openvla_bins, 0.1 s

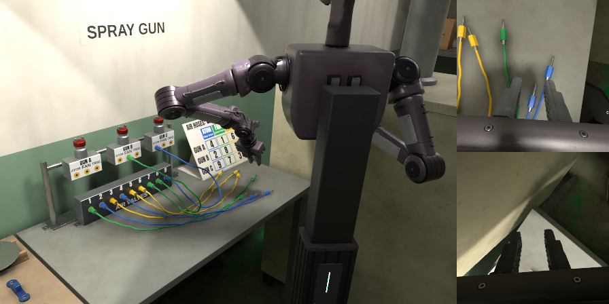R 465 -2 1631, -12 64 76, -7 76 -65, 28. L 114 40 1622, 26 64 72, 83 24 -51, 28. Base. Camera 846, 3 -92 -40

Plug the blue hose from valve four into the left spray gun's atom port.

128 128 128 128 128 128 66 137 141 132 127 138 132 66 128 128 128
